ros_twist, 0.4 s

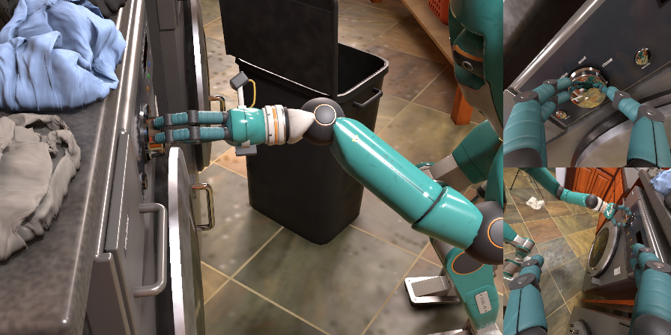R 499 -170 1037, 3 84 -55, 90 22 37, 126, tips 0 -75 146, 12 74 147, -12 74 147. L 724 275 888, 100 1 -1, 0 -73 -68, 52, tips 0 37 145, 12 -31 146, -12 -33 147. Camera 665 1019 1385, -7 -79 -61, -99 10 -2

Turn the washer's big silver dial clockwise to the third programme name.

right_twist: {linear: {x: 0.000, y: 0.000, z: 0.000}, angular: {x: 0.00, y: 0.00, z: 0.00}}
right_gripper: {position: 0.126}
right_thumb: {thumb_x: 0.000, thumb_y: 0.000, thumb_z: 0.000}
right_index: {index_x: 0.000, index_y: 0.000, index_z: 0.000}
right_middle: {middle_x: 0.000, middle_y: 0.000, middle_z: 0.000}
left_twist: {linear: {x: -0.003, y: -0.001, z: 0.001}, angular: {x: 0.63, y: -0.01, z: 0.00}}
left_gripper: {position: 0.037}
left_thumb: {thumb_x: 0.000, thumb_y: 0.000, thumb_z: 0.000}
left_index: {index_x: 0.000, index_y: 0.000, index_z: 0.000}
left_middle: {middle_x: 0.000, middle_y: 0.000, middle_z: 0.000}
